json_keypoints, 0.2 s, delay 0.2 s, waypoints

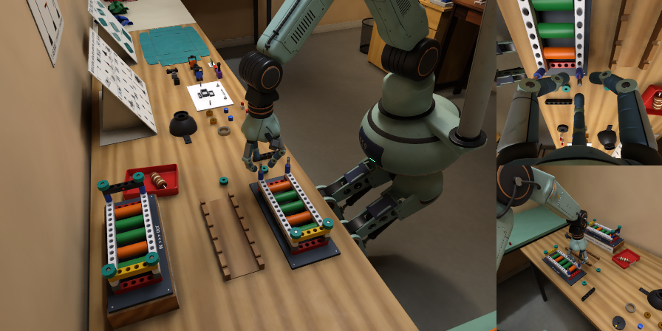R 453 145 103, 0 0 -100, 90 -43 0, 36, tips 0 -26 146, 23 13 147, -22 13 146. Base. Camera 647 838 683, -17 -75 -64, -97 25 -3
{"arm": {"points": [452.3, 145.2, 222.9, 427.4, 157.3, 102.8, 478.1, 132.9, 102.9], "thumb": [0.0, -26.1, 146.3], "index": [23.0, 13.0, 146.7], "middle": [-22.4, 13.0, 146.3]}, "base": [0.0, 0.0, 0.000]}

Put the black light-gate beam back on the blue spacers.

{"arm": {"points": [448.2, 133.6, 255.0, 420.5, 141.1, 135.1, 474.9, 125.6, 134.9], "thumb": [0.0, -26.2, 146.3], "index": [23.3, 13.0, 146.6], "middle": [-22.6, 13.2, 146.2]}, "base": [0.1, -0.5, 0.000]}
